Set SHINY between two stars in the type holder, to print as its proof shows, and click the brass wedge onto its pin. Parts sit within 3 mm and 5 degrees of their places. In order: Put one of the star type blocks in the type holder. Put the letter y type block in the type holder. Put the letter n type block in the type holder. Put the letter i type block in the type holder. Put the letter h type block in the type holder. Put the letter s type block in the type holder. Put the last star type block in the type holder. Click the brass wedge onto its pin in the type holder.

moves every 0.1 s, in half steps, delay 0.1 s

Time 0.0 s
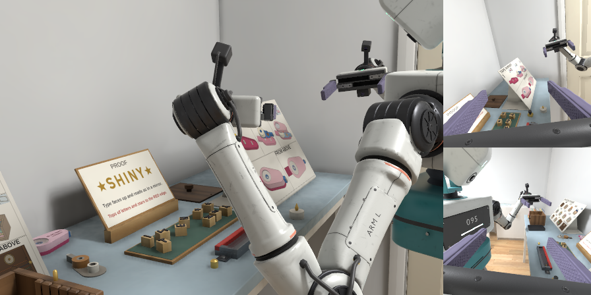C510 R580519541455517412412512547128e659562584 L506522470519510598598503480128e532578392

hold
B501500505
B503500516
B505500532
R497500499 L499500498 B508500547
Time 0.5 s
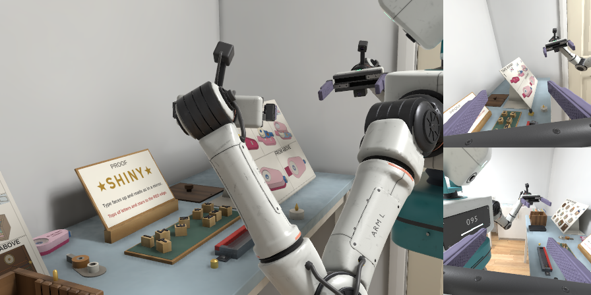C510 R577519540458517411411512544128e656562585 L506522466516510598599503484128e533578390

B510501559
B511501566
L500502498 B511501568
L500500498 B511500567
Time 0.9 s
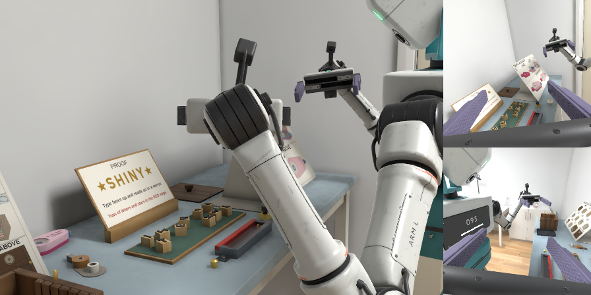C510 R561519533476517405404512527128e632562592 L504522447497510599600503502128e544578379

R500500500 B510500563
B509501554
B507501541
L500500502 B504500526
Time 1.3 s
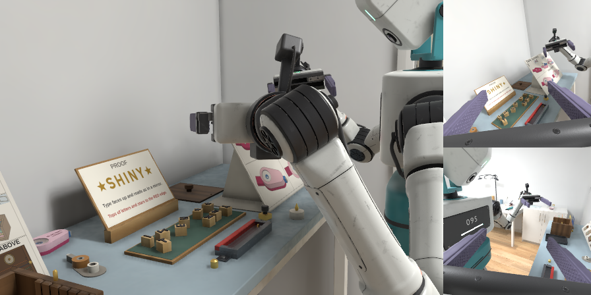C510 R547519523493517402401512509128e605562594 L506522429480510597598503520128e559578368

R502500502 B502500511
L502500504
hold
hold
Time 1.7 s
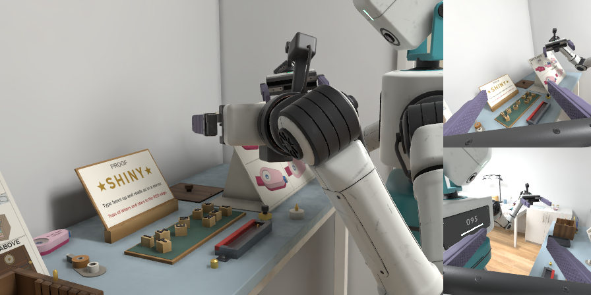C510 R544519521496517402401512506128e598562594 L507522426477510597597503523128e563578366

hold
R490512501508504492460 L500500500500500500460
R476526505519508485460 L500500500500500500460
R457544508530516474460 L500500500500500500460
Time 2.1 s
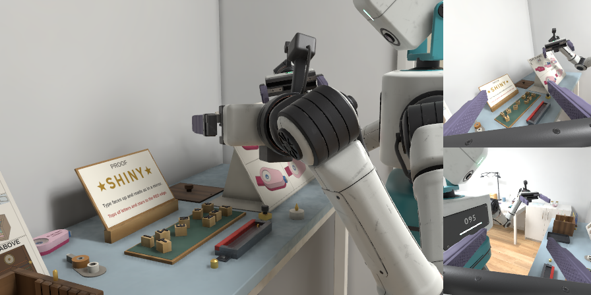C510 R543521522495522403402515509128e598562594 L507522426477510597597503523128e563578366

R443560511540526464500
R435570512544536463500 L500500500500500500460
R429574514546542465460 L500500500500500500460
R429576514546548467460 L500500500500500500460
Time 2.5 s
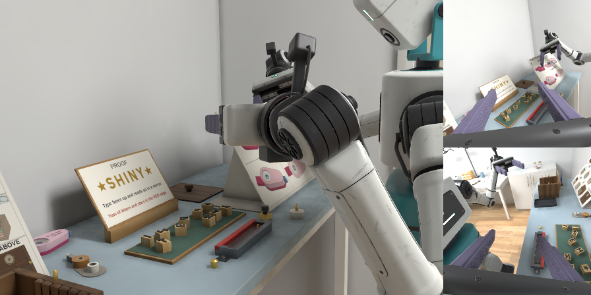C510 R530535524485551415413534536081e594551597 L507522426477510597597503523080e563578366

R429576514544554470463 L500500500500500500471
R429576514541558476500
R429576514539562482500
R427576512537564488500
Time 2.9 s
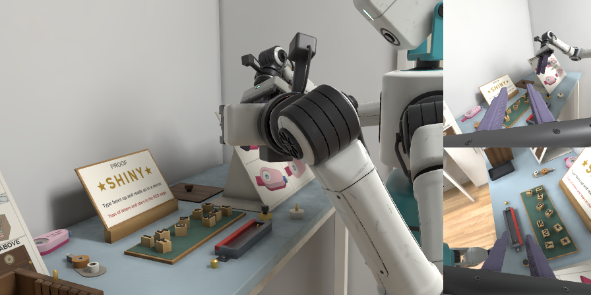C510 R515551527471579446444532577036e588541596 L507522426477510597597503523041e563578366

R427576514534566494500
R427576514532568502500e452500461
R429574512528566508500
R427570510523558513500
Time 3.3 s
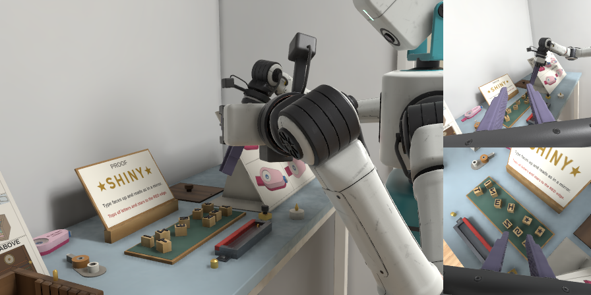C510 R499568530457589486490511599036e578538590 L507522426477510597597503523041e563578366

R425564512519548515500
R439546508511530511500
R456528505
R476514503500502502500 L500500500
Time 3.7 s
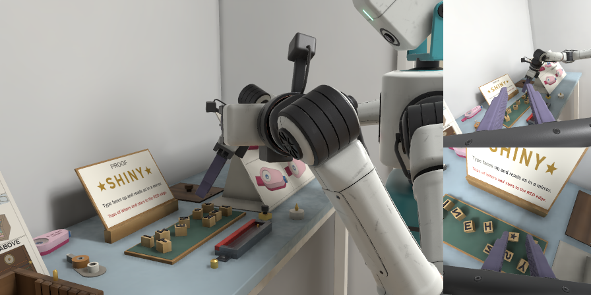C510 R485580533450586510520500598036e569541579 L507522426477510597597503523041e563578366

R490506501
R496502498
hold
hold
